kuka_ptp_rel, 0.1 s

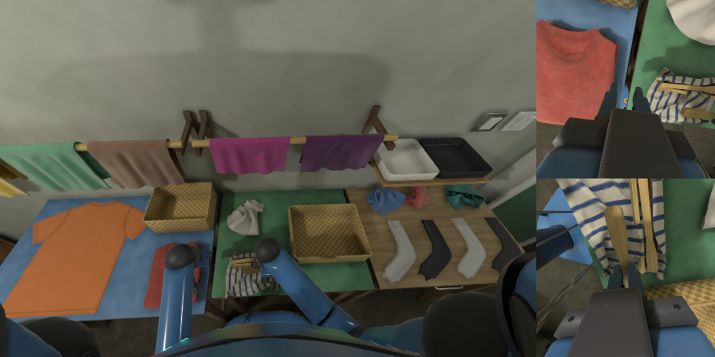R joints -41 -7 106 -1 -97 -50, 324 -12 855, 4 1 -100, 100 1 4, 13. L joints 3 -21 122 1 -86 -4, 359 228 886, 26 0 -96, -1 -100 0, 30. Torso joints 765. Base. Head -3 52. Camera 105 -4 1684, 62 -3 -78, -5 -100 0

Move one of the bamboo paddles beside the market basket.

R: PTP_REL {A1 1.74, A2 -1.78, A3 1.49, A4 0.06, A5 0.35, A6 -1.73}
R: GRIP(0.0)
L: PTP_REL {A1 -0.04, A2 -0.06, A3 0.06, A4 -0.02, A5 0.01, A6 0.03}
